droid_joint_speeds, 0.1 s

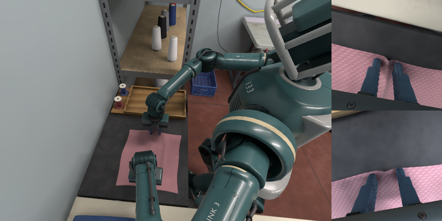R joints 82 -17 -102 67 -93 78 -39, 381 170 13, 0 1 -100, -83 -55 0, 31. L joints 18 99 -49 134 73 -62 -14, 256 371 13, 0 0 -100, 84 54 1, 20. Torso joints 355. Base. Camera 107 496 686, 36 -53 -77, -79 -61 4

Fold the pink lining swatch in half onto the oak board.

[0.00, -0.01, 0.00, -0.01, -0.01, 0.00, -0.01, 0.77, 0.00, 0.00, 0.00, 0.00, -0.02, 0.00, 0.02, 0.87, 0.000, 0.000, 0.000, 0.00]
